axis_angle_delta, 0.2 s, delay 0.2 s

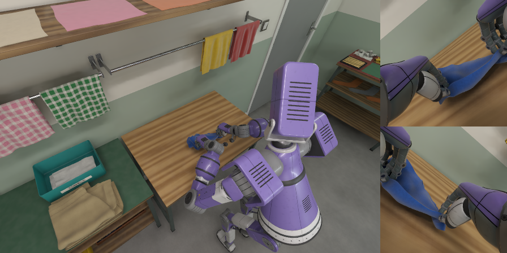R 466 -81 60, 23 2 -97, 97 9 24, 0, tips 15 44 122, 21 59 126, 2 56 126, -12 49 122. L 466 74 60, 24 -2 -97, -97 8 -24, 0, tips 18 -41 124, 22 -57 127, 4 -53 125, -12 -48 121. Base. Camera -60 556 1052, 53 -39 -75, -57 -82 2

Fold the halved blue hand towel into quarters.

right position: -2.6 -0.9 -1.9; rotation: -0.22 0.98 0.02 1.4; thumb: 0.5 3.2 -1.8; index: -0.1 -2.6 -1.2; middle: 0.2 -1.3 -0.6; ring: 0.0 0.0 0.0
left position: -2.6 -0.9 -1.9; rotation: 0.05 1.00 0.00 1.4; thumb: 0.3 -3.6 -2.0; index: -0.3 2.6 -1.2; middle: 0.1 1.0 -0.5; ring: 0.0 0.0 0.0
base: 0.0 0.0 0.0
